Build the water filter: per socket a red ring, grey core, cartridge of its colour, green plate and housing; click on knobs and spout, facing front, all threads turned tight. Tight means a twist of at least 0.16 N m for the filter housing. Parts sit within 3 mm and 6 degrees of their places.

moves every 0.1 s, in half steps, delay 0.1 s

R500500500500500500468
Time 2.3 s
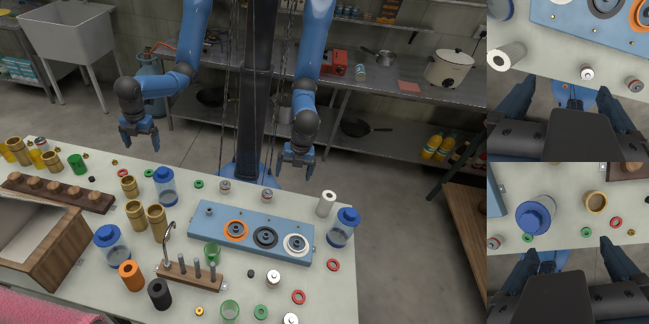C544 R420669438500600500401500514094e450633508 L552677417500600500401500514094e566635494

R493508505498500500500
R481522510494502501500
R464542520490504501500
R449560528484504502500
R439570533482504504500
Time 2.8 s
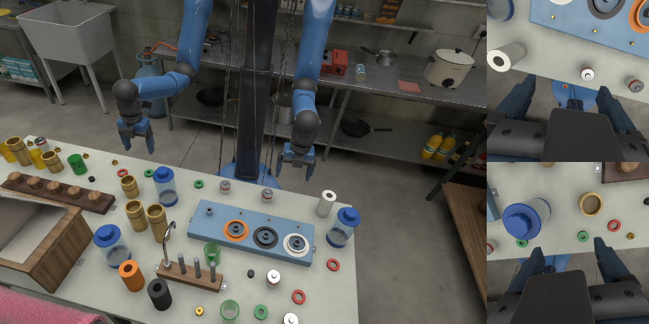C544 R414676440499600494401500516070e449635512 L552677417500600500401500514094e566635494

R438574535482504504500
R436574536482504504500
R436576536482504504500
R435574534482504504500
R435574534482504504500
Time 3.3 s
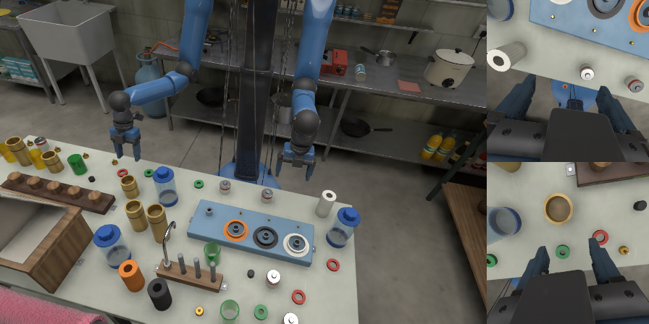C544 R397696450496598478402501519062e449639524 L552677417500600500401500514094e566635494

R437572533483504506500
R439570533483506506500
R449556528486504504500
R464538518490502503500
R479522510494502503500
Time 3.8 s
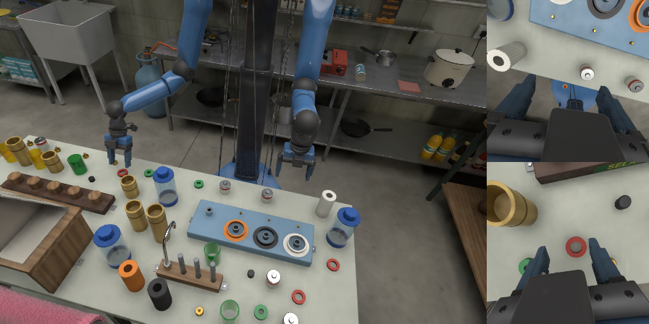C544 R381714458492593464403501523062e445640529 L552677417500600500401500514094e566635494

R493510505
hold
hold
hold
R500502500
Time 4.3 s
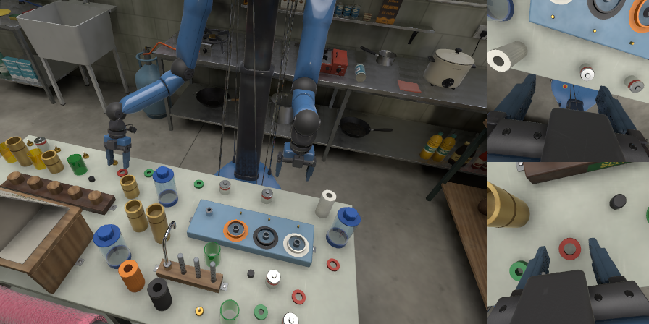C544 R379716459491592463403500523062e444639529 L552677417500600500401500514094e566635494

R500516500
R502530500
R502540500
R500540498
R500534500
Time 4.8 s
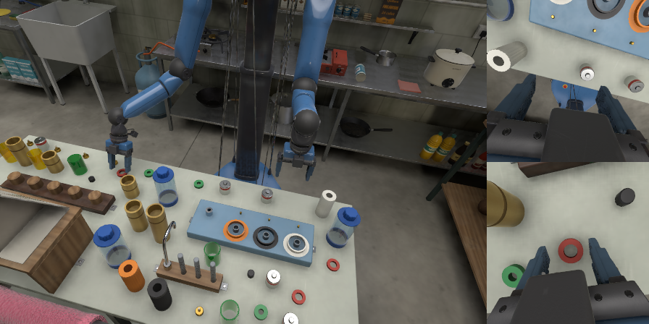C544 R380724459491593463403500523062e442638528 L552677417500600500401500514094e566635494

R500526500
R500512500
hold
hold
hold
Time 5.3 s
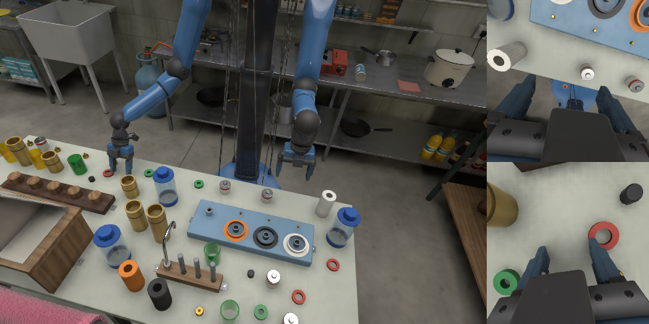C544 R380727459490592463403499524062e440637526 L553677417500600500401500514094e566635494

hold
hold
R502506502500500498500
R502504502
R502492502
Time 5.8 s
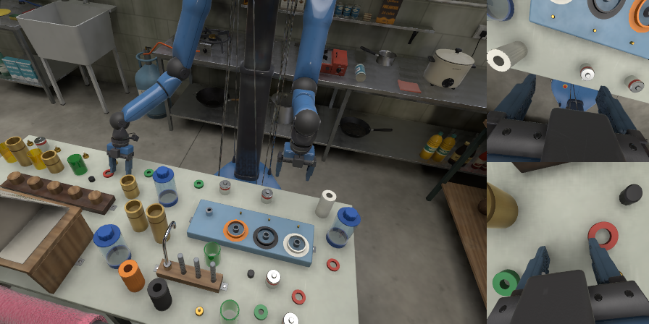C544 R379727458490592463403499524062e440637526 L553677417500600500401500514094e566635494

R502474502
R496450500500502500500
R492438499498506500500
R478444499498518500500
R461458496498528500500
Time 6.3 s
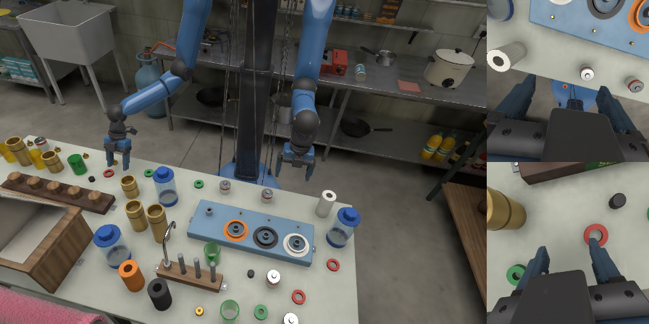C544 R377716458488592463405500530062e444639529 L552677417500600500401500514094e566635494

R445480496496536500500
R437498495496540502500
R451514496496534502500
R471520497496524502500
R490514501498512500500
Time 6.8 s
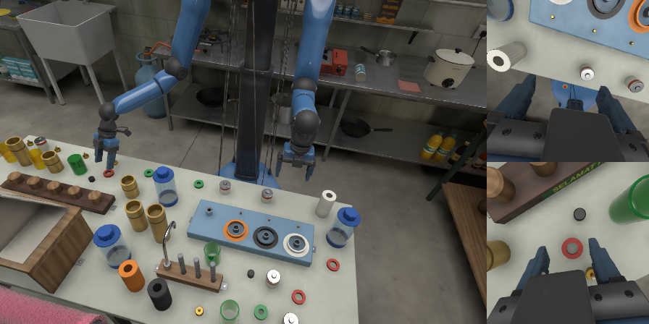C544 R365715457476591465417500556062e439637526 L552677417500600500401500514094e566635494

R500502500500504500500
hold
hold
R500518500
R500536500
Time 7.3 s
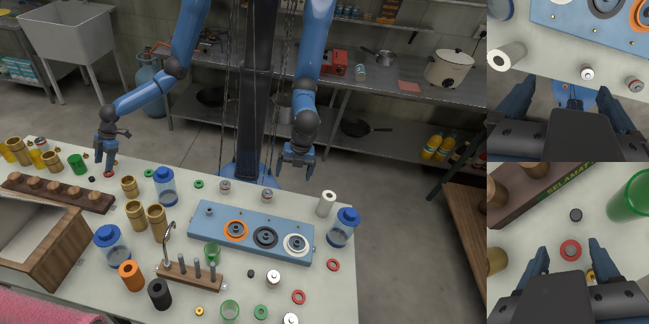C544 R364716457475591466419500559062e438636525 L553677417500600500401500514094e566635494

R500542502
R500540502
R502534502
R500524500
R500514500
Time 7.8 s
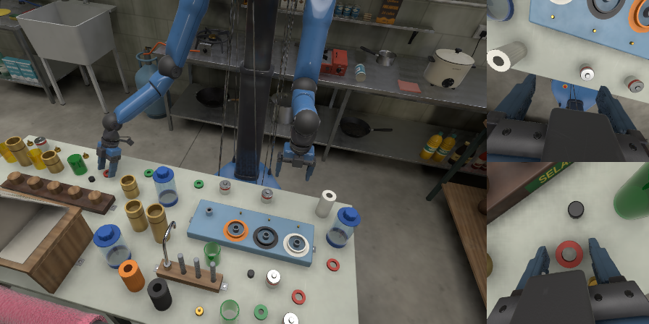C544 R364728458475591466419500559062e432633520 L552677417500600500401500514094e566635494

hold
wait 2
R502500500500500500460
R502500500500500500460
R500498502500500500460
hold
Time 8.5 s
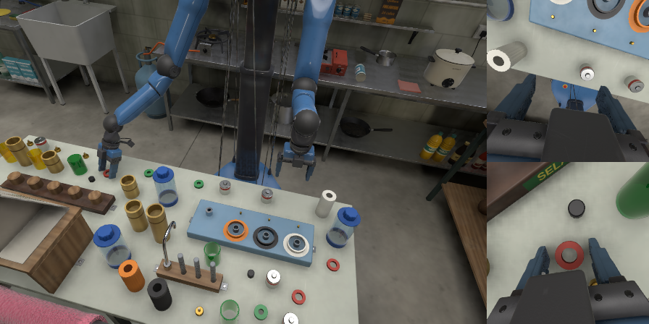C544 R365728457475591466419500559062e432633520 L552677417500600500401500514094e566635494

R500500500500500500460
R500500500500500500460
R500500500500500500490
R500500500500500500490
R500500500500500500490
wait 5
R502480498
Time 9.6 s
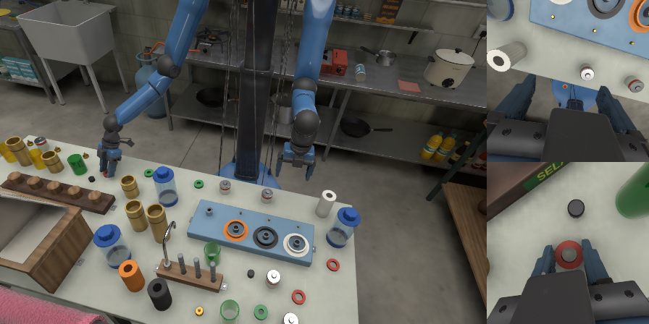C544 R364728458475591466419500559042e432633520 L552677417500600500401500514094e566635494

R509458493500498500500
R530442480500494500500
R552438466500490500500
R565438454500488500500
R572438447500488500500
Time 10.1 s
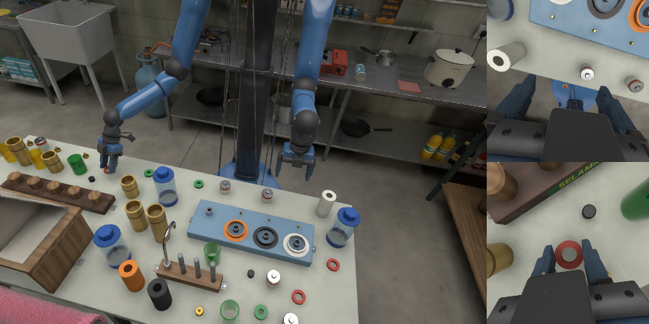C544 R372715452477591465416500555042e443638525 L552677417500600500401500514094e566635494

R574440447502488500500
R574440447502486498500
R572440447500486498500
R575440449500486498500
R577440449500486498500
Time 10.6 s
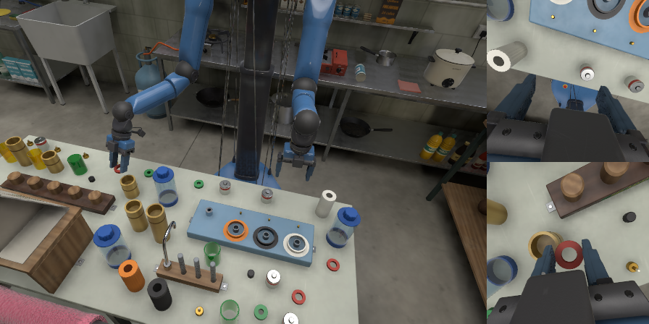C544 R391700439481591463411499545042e450639525 L552677417500600500401500514094e566635494

R576442447500486498500
R578446447500486500500
R581452448500486500500
R585460450500486500500
R589466449500488498500
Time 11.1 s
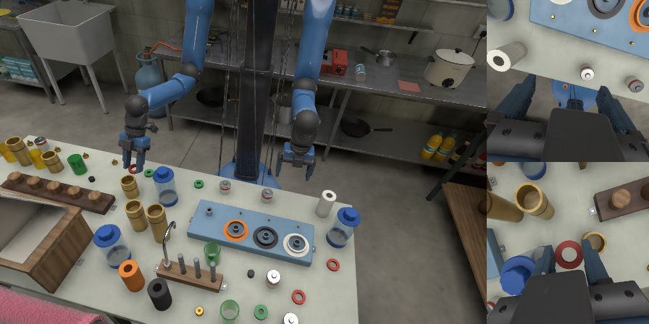C544 R415684424486591461405499532042e455639519 L552677417500600500401500514094e566635494

R593472451500488498500
R597480453498488500500
R599488454498488500500
R600492456498488500500
R598494456498486500500
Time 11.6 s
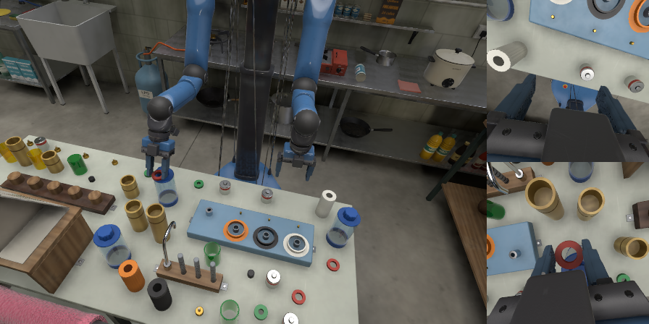C544 R439679412490591460403500522042e460637513 L552677417500600500401500514094e566635494

R600494456498486500500
R600494458498488498500
R600494460500490498500
R600496462500490500500
R602496462500490500500
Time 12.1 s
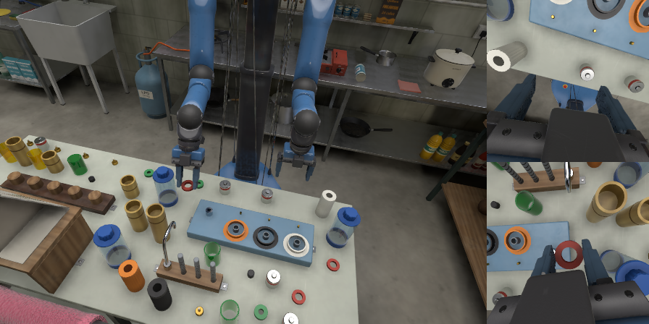C544 R469677399495591458401500510042e469632502 L552677417500600500401500514094e566635494

R602496462500490500500
R600494462500490500500
R599496464500488498500
R591496467500490498500
R570496476500492500500
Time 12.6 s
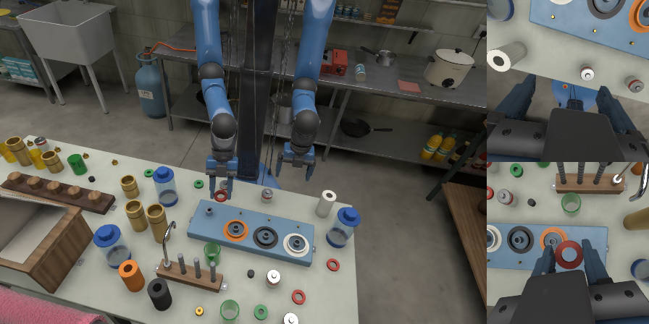C544 R494676390499591458400500501042e478625493 L552677417500600500401500514094e566635494

R547496485
R523498491
hold
hold
hold
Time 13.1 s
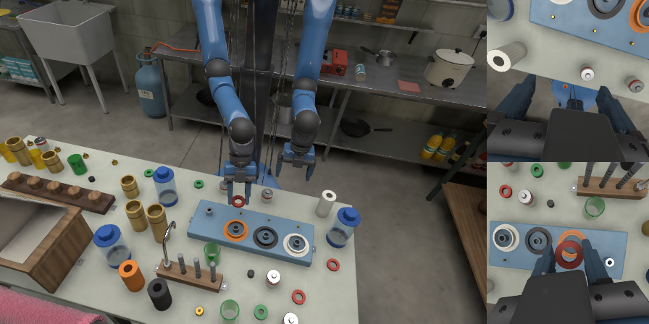C544 R506676386500591458400499498042e483619487 L552677417500600500401500514094e566635494

hold
hold
R500508502e498510502 L500506500e500508500
R500520502e498524502 L500520502e500522500
R500534500e498538502 L500534502e500536500
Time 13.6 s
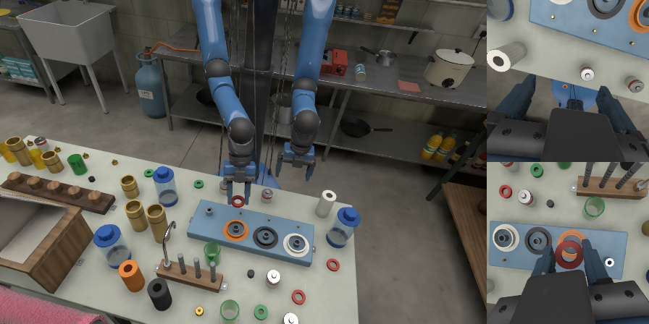C544 R505678386500591458400500498042e483622488 L552678417500600500401500514094e566637494

R500544498e498544500 L500544500e500542500
R500554500e498544500 L500554498e500544502
R500552500e498544502 L500552500e500542502
R500542500e498544502 L500544500e500542502
R500540500e498544500 L500540500e500542500
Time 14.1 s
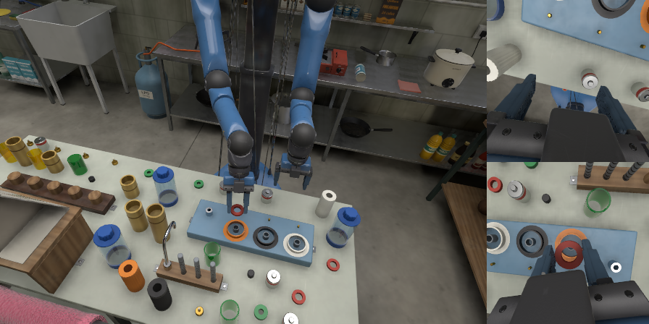C544 R505690386501591458400500498042e483631488 L552690417500600500401500514094e566647494

R500542502e498544500 L500540500e500542500
R500542500e498544502 L500542502e500542500
R500540500e498544502 L500542500e500542500
R500540500e498544502 L500540500e500542500
R500536500e498544502 L500534500e500542500
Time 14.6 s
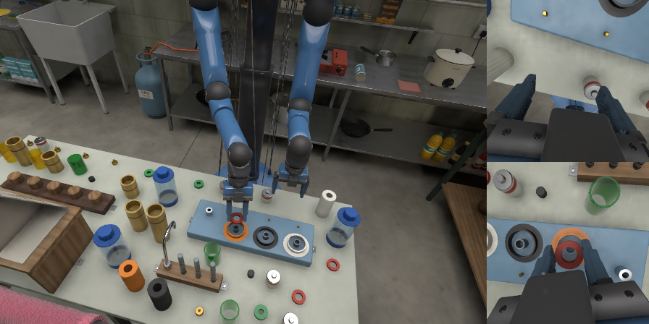C544 R505701386501591458400500498042e483643488 L552702417500600500401500514094e566659494

R500526500e498540502 L500526500e500538498
L500512500
R500502502
hold
hold
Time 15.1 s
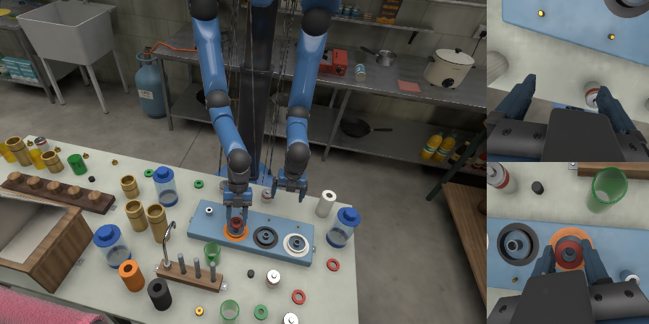C544 R505707386501591458400500498042e483650488 L552708417500600500401500514094e566666494

R500500500
hold
R500512500500498498500
R500528500
R498530500500500500500
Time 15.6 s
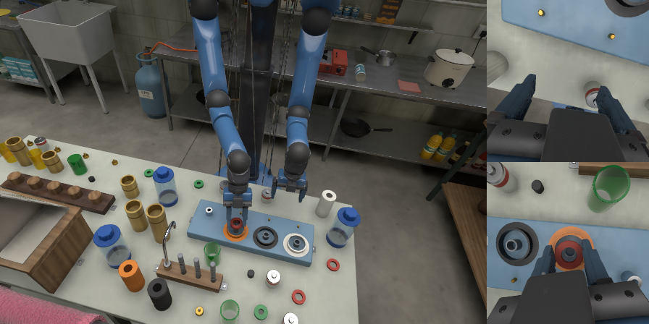C544 R505709386501591458400500497042e483650488 L552708417500600500401500514094e566666494

R500522500
R500520500
R500518502
R500512502
hold
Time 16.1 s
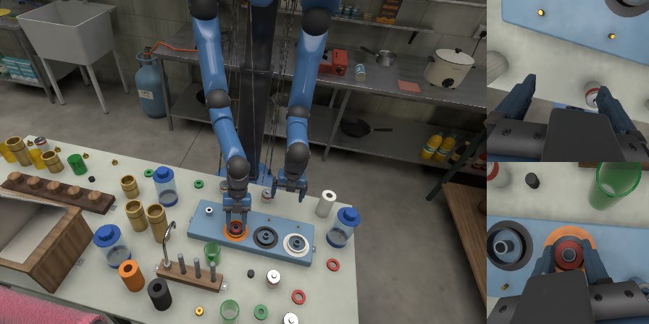C544 R505715386501591458400500497042e483650487 L552708417500600500401500514094e566666494

hold
R500500500500500500512
hold
hold
hold
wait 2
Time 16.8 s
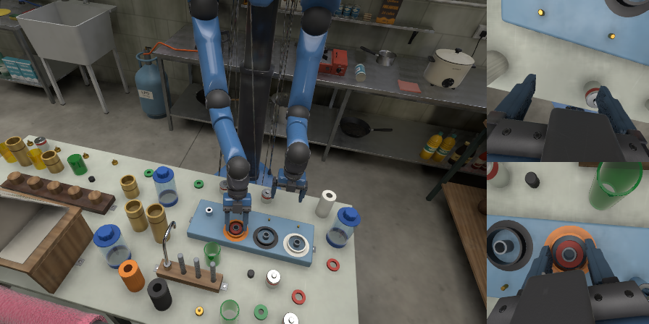C544 R505715386501591458400500497051e483650487 L552708417500600500401500514094e566666494

hold
hold
R498482500 L505488493492500501500
R494460501 L510474485482502502500
R474438505494504501500 L517456476472504505500
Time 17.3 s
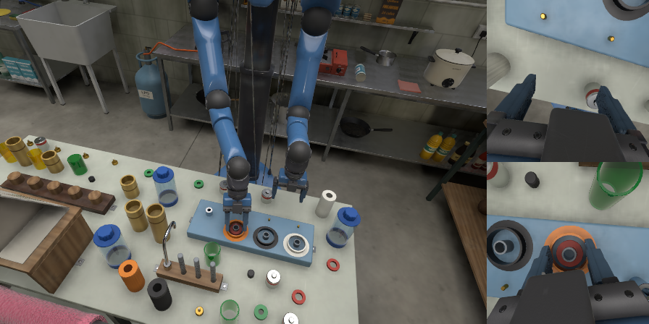C544 R505715386501591458400500497053e483650487 L553707416500600496401500514094e567666495

R451434514490506501500 L523442473464504506500
R427444516486508500500 L525440471462504506500
R411450512482512500500 L522444467464502506500
R407456511480512502500 L517460470472502505500
R407456511480512502500 L512474479480502502500
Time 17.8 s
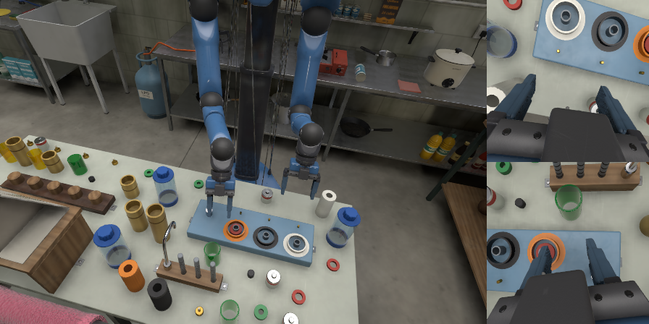C544 R488698389497585447400500505054e476658496 L559692408494594465402500517094e570669500

R405454513482514502500 L505486491
R405452515482514502500 L502494500496500500500
R405452517480512504500
R407452515480512504500
R411454512482512504500
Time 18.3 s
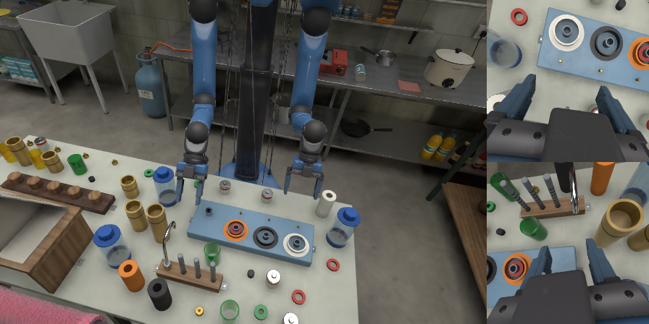C544 R462685392489574433401500517054e468665507 L560689406492591459402500518094e571670502

R417458512482512504500
R437468509486510504500
R459478507490506503500
R478488505
hold
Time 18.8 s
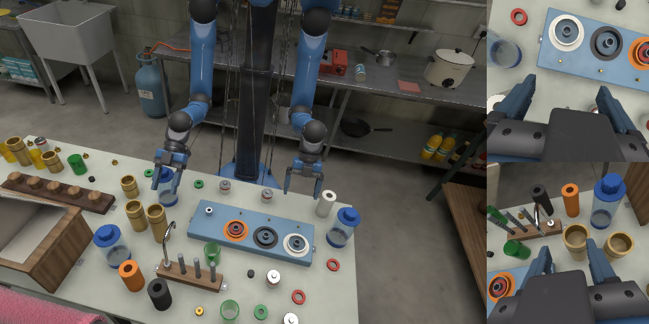C544 R444677395481565426403500525054e463668512 L560689406493591459402500518094e571670502

hold
hold
B500500502
B502499509
B504498519
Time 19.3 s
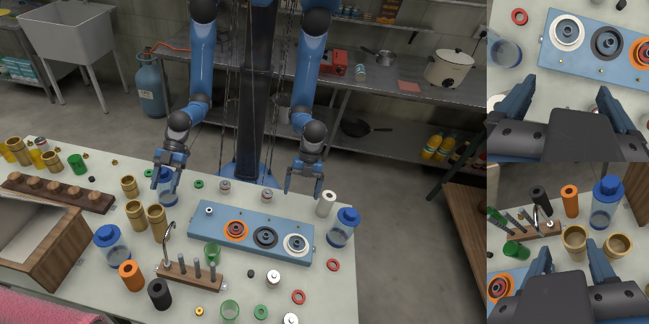C544 R445676395481564426403500524054e463668512 L561689406493591459402500518094e571670502

B506496530
B507495539
B509495547
B510494555
B511493562
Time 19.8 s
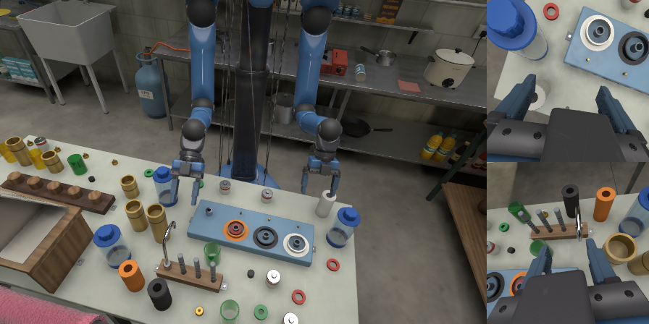C544 R466676382492564424401500510054e467668502 L579689409499591458400500504094e575670505

B513493568
B514493572
B514492576
B515491579
B515491580
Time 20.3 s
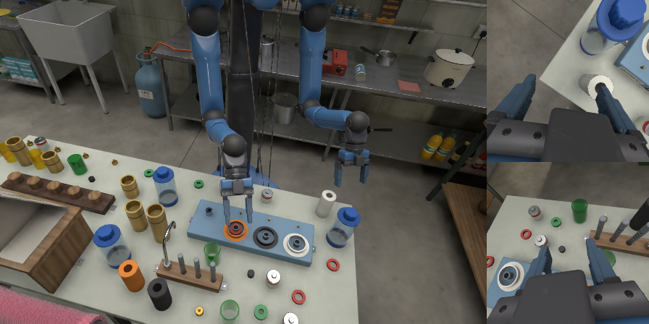C544 R512677366513564425401500483054e479668483 L613689423510591460403500477094e583670514

B515492579
B514492577
B514492574
B513492570
B512493565
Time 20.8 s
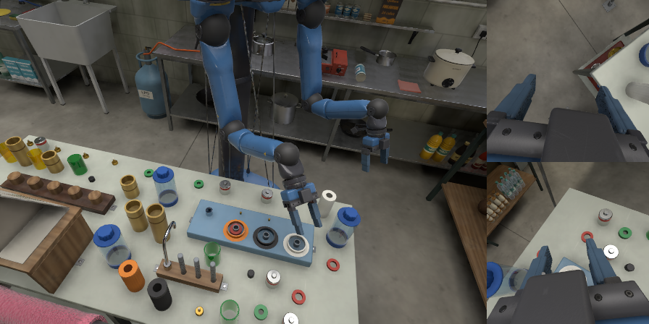C544 R564676363534564432411500455054e499668466 L644689448521591464414500449094e589670526

B511494559
B510495551
B508495543
B506496534
B504497524
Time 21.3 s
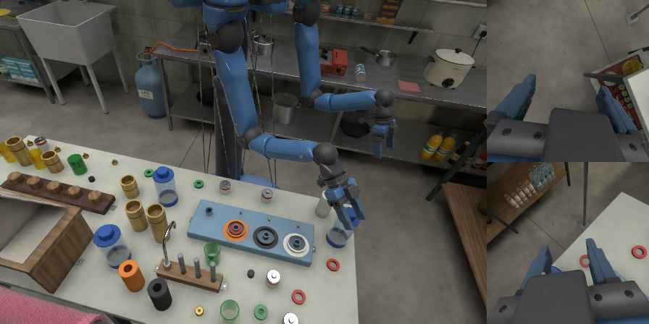C544 R598677370547565440421500438054e515668457 L661690469528591469426500433094e590670536

B503498514
hold
hold
R487508489502502502508 B500500500
R471518477504504504500
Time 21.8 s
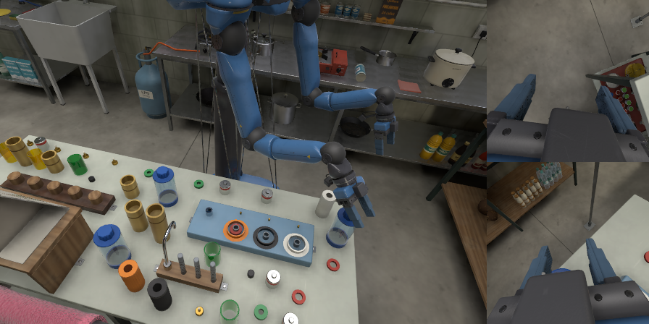C544 R604677372549565442423500436054e519668456 L663689473529591470428500430094e590670538

R455530463509508507500
R444540450513510511500
R435546445513510511500
R431546444513512509500
R431546442515512508500
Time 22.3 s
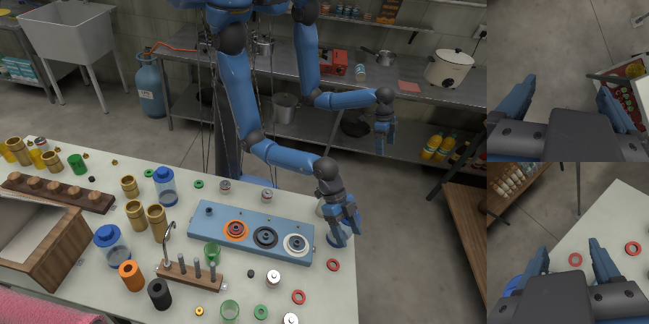C544 R590687360539574445419500442062e518667451 L663689473529591470428500430094e591670538

R433544441513510511500
R433548443513510511500
R435552445513510509500
R435558447513512509500
R438560451515512508500
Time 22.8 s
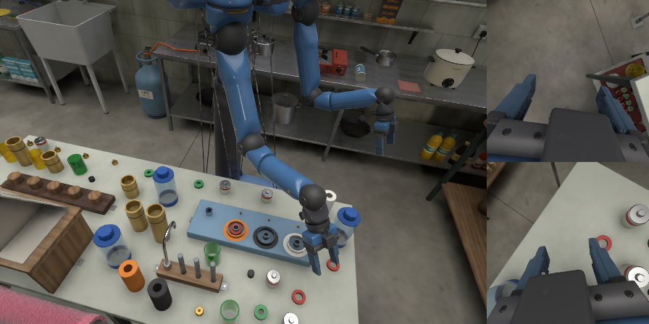C544 R572701344527583452413500450062e516663441 L663689473529591470428500430094e591670538

R445560456515512508500
R451554461513510507500
R462542470511508505500
R474528481506506503500
R487514491
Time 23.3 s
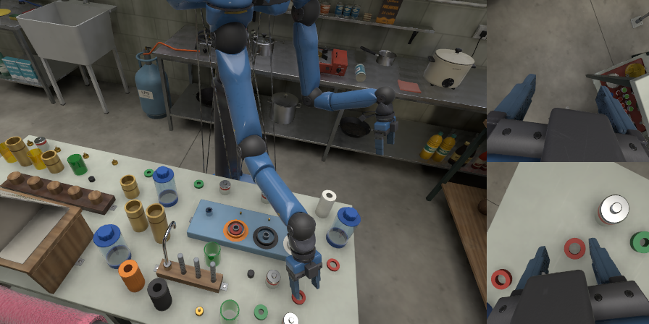C544 R559715333518590461409500459062e515657430 L663689473529591470428500430094e591670538

hold
R500496500500500500500
hold
R500502500
R500518500
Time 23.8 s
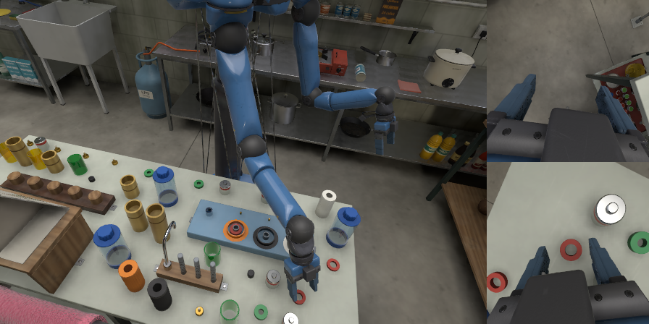C544 R558716332517590461409500459062e515656428 L663689474529591470428500430094e591670538

R500532500
R500540498
R498542498
R498534500
R500524500
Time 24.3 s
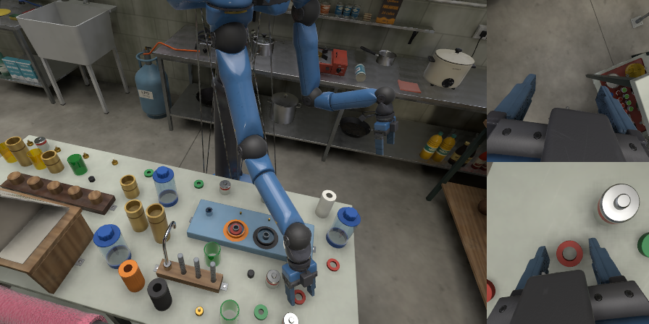C544 R558726332517590461409500459062e516654426 L663689473529591470428500430094e591670538

R500512500
R500504502
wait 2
R500498500500500500460
R500498500500500500460
R500500500500500500460
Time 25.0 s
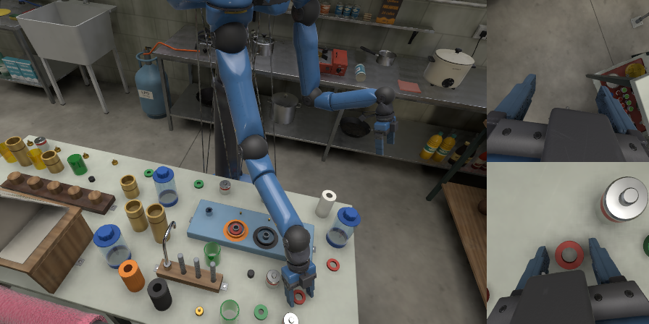C544 R558728332517590461409500459062e516654426 L663689473529591470428500430094e591670538

hold
R500498500500500500460
R498498500500500500490
R498500500500500500490
R500500500500500500490
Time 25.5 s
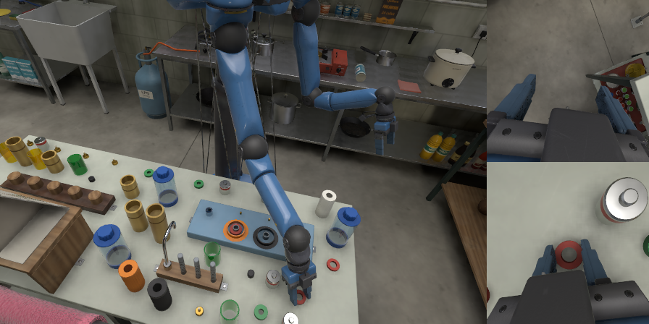C544 R558728332517590461409500459040e516654426 L663689473529591470428500430094e591670538

hold
hold
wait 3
R498480502
R497458508
R487442526500504500500
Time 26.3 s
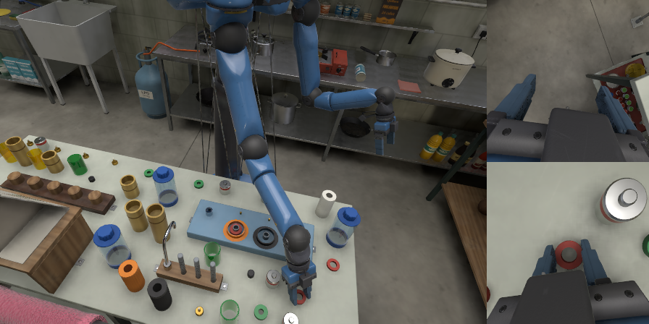C544 R558726332517590461409500459040e516654426 L663689473529591470428500430094e591670538

R475434545500510500500
R467434562500512500500
R460440573500514502500
R455458582502514502500
R454478588502514500500
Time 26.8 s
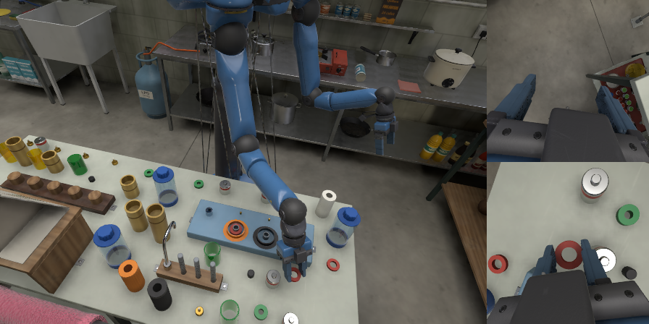C544 R549708347513590459405500468040e508667446 L663689474529591470428500430094e591670538

R452492590500514500500
R452498592500512500500
R454500588500512500500
R457502579500512502500
R467502564502510502500
